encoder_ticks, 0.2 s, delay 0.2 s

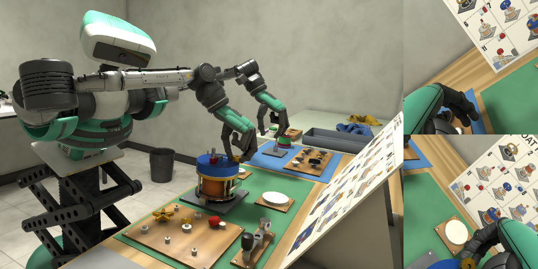R joints 133 30 -96 94 81 -67 48, 633 -11 115, -1 0 -100, 93 36 -1, 14, tips 14 32 124, 25 60 125, 6 61 124, -10 41 57, -21 40 52. L joints 138 58 -100 103 77 -75 52, 637 234 132, 0 0 -100, -100 -9 0, 29, tips 15 -24 124, 24 -69 125, 6 -69 125, -10 -40 66, -22 -40 59. Torso joints 69. Base. Camera 923 -683 356, -49 83 -25, 85 52 5
3559,2391,956,3123,2973,1290,2590,14,14,32,124,25,60,125,6,61,124,-10,41,57,-21,40,52,3623,2704,913,3225,2924,1196,2645,29,15,-24,124,24,-69,125,6,-69,125,-10,-40,66,-22,-40,59,69,0,0,2048

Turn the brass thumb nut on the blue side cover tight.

3618,2194,885,2995,2945,981,3184,0,20,60,113,21,46,120,5,49,119,-10,42,56,-21,41,51,3623,2704,913,3225,2924,1195,2645,29,15,-24,125,24,-69,125,6,-69,126,-10,-40,66,-21,-39,58,69,0,0,2048
